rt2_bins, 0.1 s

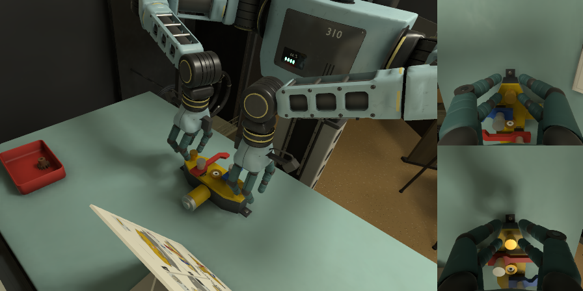R 398 -136 78, -1 -8 -100, -100 1 1, 26, tips 19 -21 131, 19 21 131, -19 21 131, -19 -21 131. L 399 56 78, 0 9 -100, 100 -2 0, 26, tips 19 21 131, 19 -21 131, -19 -22 131, -19 21 131. Base. Camera 796 229 524, -65 -45 -62, -64 76 12

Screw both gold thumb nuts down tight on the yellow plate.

0 130 129 128 128 127 168 196 128 128 128 128 128 128 128 128 128 128 128 128 125 126 129 128 128 170 194 128 128 128 128 128 128 128 128 128 128 128 128 128 128 128
